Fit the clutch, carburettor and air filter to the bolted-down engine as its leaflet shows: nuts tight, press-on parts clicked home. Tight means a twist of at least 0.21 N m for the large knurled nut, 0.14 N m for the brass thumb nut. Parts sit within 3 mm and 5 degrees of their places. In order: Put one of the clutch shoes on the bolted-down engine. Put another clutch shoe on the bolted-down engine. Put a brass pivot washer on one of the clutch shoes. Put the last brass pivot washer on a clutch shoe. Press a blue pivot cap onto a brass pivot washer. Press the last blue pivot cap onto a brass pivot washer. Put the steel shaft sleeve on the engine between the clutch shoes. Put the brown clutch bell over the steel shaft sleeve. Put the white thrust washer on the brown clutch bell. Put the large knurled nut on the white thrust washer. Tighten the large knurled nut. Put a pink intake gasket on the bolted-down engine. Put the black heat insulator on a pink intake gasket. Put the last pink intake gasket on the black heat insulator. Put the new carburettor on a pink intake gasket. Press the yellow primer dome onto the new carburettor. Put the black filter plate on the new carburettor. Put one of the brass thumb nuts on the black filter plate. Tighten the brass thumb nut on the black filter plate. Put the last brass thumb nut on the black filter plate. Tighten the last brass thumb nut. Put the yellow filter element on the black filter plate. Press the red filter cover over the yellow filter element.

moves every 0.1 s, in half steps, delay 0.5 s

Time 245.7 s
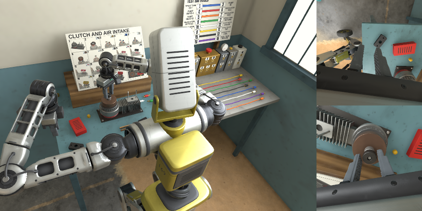C544 R455704472500600499448500415034e526657469 L415687393500600499476500597023e409662327

R500500500500386500500
R500500500500386500500
R500500500500388500500
R500500500500388500500
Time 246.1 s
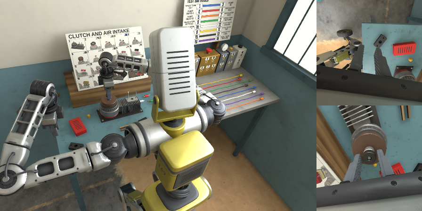C544 R455704472501600499540499408034e526657469 L415687393500600499476500597023e409662327

R500500500500386500500
R500500500500394500500
R500500500500434500500
hold
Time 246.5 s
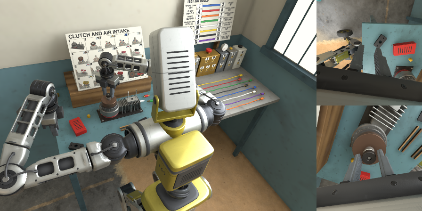C544 R455704472501600500596499471034e526657469 L415687393500600499476500597023e409662327

hold
hold
R500500500500500500466
hold
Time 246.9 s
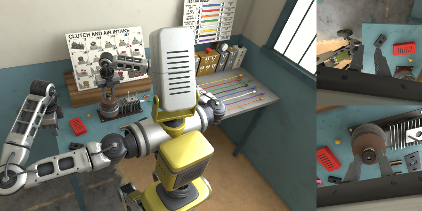C544 R455704472500600501591499542034e526657469 L415687393500600499476500597023e409662327

R501500502
hold
R501500502499526498500
R501496502499570498500
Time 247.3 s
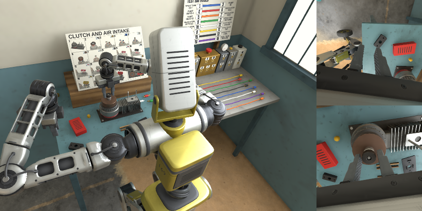C544 R455704472500600501586499551033e526657469 L415687393500600499476500597023e409662327

R501496502500600500500
R501496502502610499500
R501496502502612499500
R501496502502612499500
R501496502502612499500
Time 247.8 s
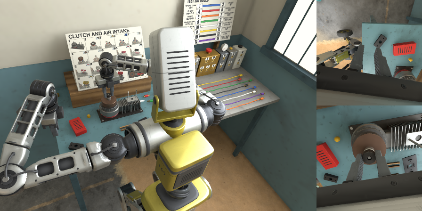C544 R455704472501600500590499544026e526657469 L415687393500600500476500597023e409662327

R501496502502612499500
R501496502500612500500
R500496500500612500500
R500496500500612500500
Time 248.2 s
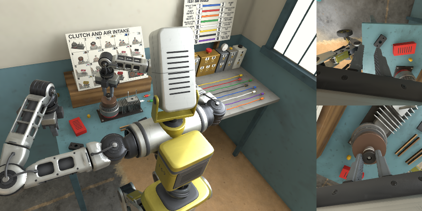C544 R455704472501600499594499467026e526657469 L415687393500600499476501597023e409662327

R500496500499612498500e502504499
R500494500499612498500
R500494500502612499500
R500494500502612499500
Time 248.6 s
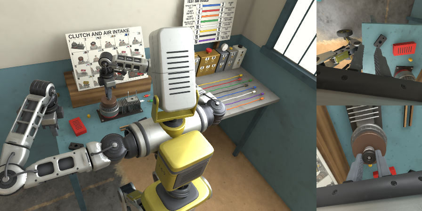C544 R455704472500600499538499407026e526656469 L415687393500600499476500597023e409662327

R500494500500612500500
R500494500500612500500
R500496500500612500500
R500496500500614500500
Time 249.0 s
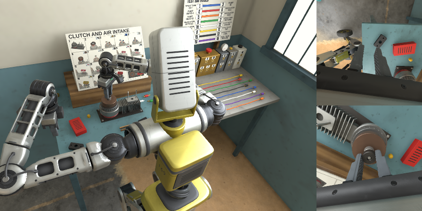C544 R455704472500600499455499411026e526657469 L415687393500600499476501597023e409662327

R500498500500614500500
R500498500500612500500
R500500500500614500500
R500500500502588499500
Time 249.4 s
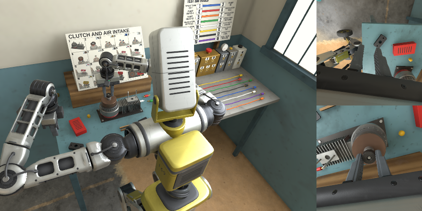C544 R455704472500600499407499464026e527656469 L415687393500600499476501597023e409662327

R498500501500542500500
R498500501500512500500
hold
hold
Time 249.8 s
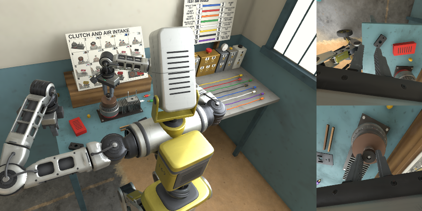C544 R455704472499600500416500555028e527656469 L415687393500600500476500597023e409662327

R500500500500500500515
R500500500500500500508
hold
hold
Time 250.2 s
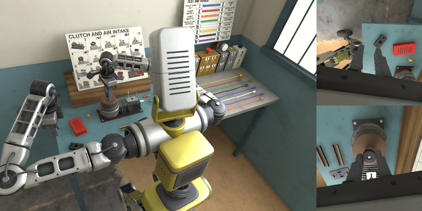C544 R455703472500600500444500583027e527655469 L415687393500600499476500597023e409662327

R500486500
R500460500
R514444498500488500508
R539444494500466500500
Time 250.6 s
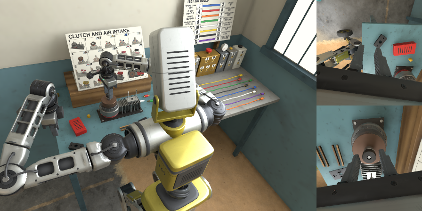C544 R455703472500600500444500583035e527655469 L415687393500600499476500597023e409662327

R565466493500446500500
R582500490500434500500
R588526489497426499500e584530551
R591534490497424499500
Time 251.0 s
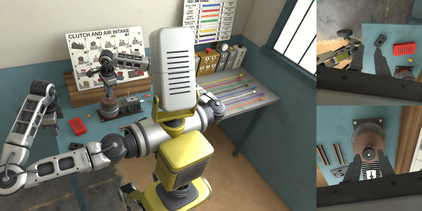C544 R455699472500600500444500583035e526653468 L415687393500600499476501597023e409662327

R591536490499424498500
R590534488499424498500
R590534488499424498500
R590536488499424498500
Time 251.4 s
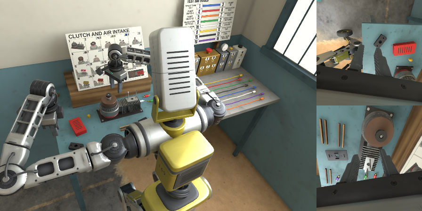C544 R467692470499600501418499558043e539650476 L415687393500600500476500597023e409662327

R591536490499424498500
R590534495499424498500
R588534503499424498500
R585534515499424498500
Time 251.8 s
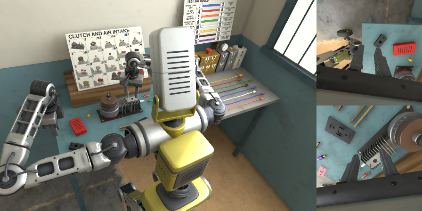C544 R487700468499600500400499504043e557657484 L415687393500600500476500597023e409662327

R583534525497424499500
R581532535498424501500
R580532542500424500500
R579532544502424499500
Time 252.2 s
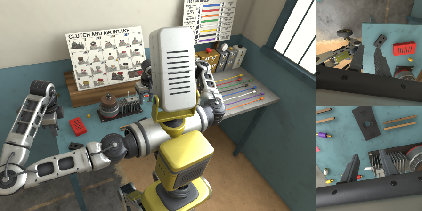C544 R507707466500600500414500448043e575663487 L415687393500600500476500597023e409662327

R578534543500424500500
R579534544500424500500
R577532545500424500500
R576532543500426500500
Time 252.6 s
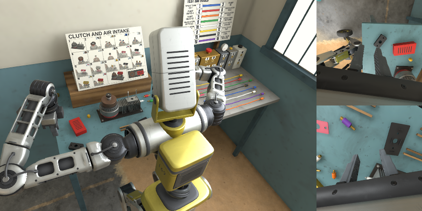C544 R525714472500600499456499410043e596667484 L415687393500600500476500597023e409662327

R564536536500438500500
R545542525502456499500
R527534514502472499500
R512516506
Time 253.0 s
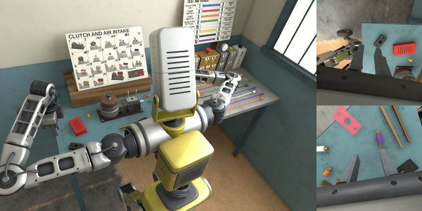C544 R543722481500600500512500401043e614669475 L415687393500600500476500597023e409662327

hold
hold
hold
hold
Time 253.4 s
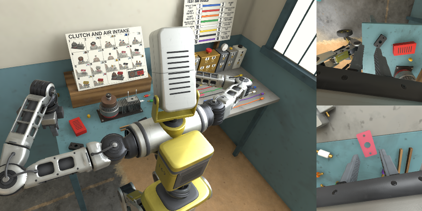C544 R556730489500600500555500416043e625670467 L415687393500600500476500597023e409662327

R498498501
hold
R498500501
hold
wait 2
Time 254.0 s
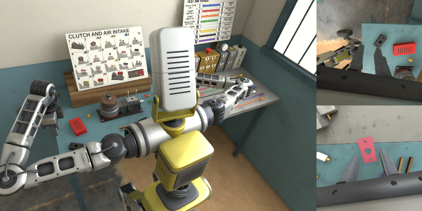C544 R558732490500600500559500419043e625670466 L415687393500600499476500597023e409662327

R500512500
R498526501
R499532503
R501530502
R501518502e497496504
hold
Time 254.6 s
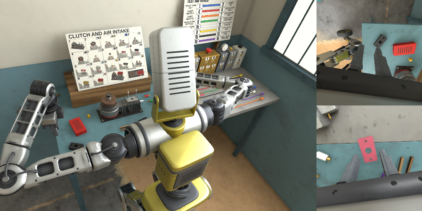C544 R557732490500600500559500419043e625670467 L415687393500600499476500597023e409662327

hold
R500500500500500500460
R500500500500500500460
R500500500500500500460
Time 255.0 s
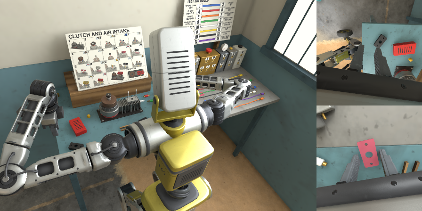C544 R557738490500600500559500419043e624671467 L415687393500600499476500597023e409662327

hold
hold
R500500500500500500467
hold
hold
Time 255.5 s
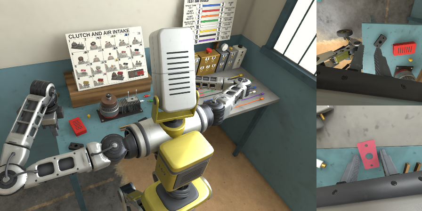C544 R557738491500600500559500419043e624671467 L415687393500600499476500597023e409662328

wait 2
R491480500
R477456498500502500500
R452442496500504500500
R429440496499506498500
R412438496499506498500
R404438495500508500500
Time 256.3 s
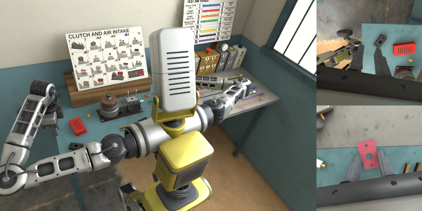C544 R557738491500600500559500419033e624671467 L415687393500600499476500597023e409662328

R404440495501508502500
R404440495501508502500
R403440495500508500500
R402440494500506500500
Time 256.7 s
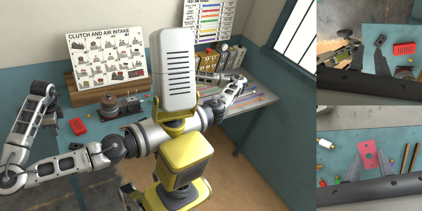C544 R547727490500600500557500418033e617669473 L415687393500600499476500597023e409662328

R404442493500506500500
R404440495501508502500
R404440495501508502500e403450497
R407446496500508500500e408442488
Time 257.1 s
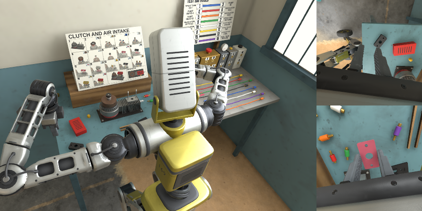C544 R526714489500600500552500414033e598666483 L415687393500600499476501597023e409662328

R416478496500506500500e422468486
R434514496501504502500e439498489
R463540498e471516496
R488548499501502502500
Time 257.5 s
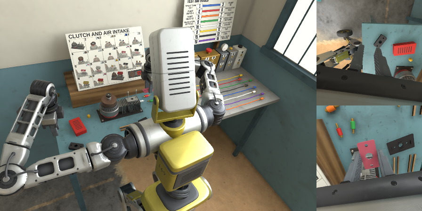C544 R508702487501600500548499412033e575660487 L415687393500600499476501597023e409662328

R498532501
hold
hold
hold
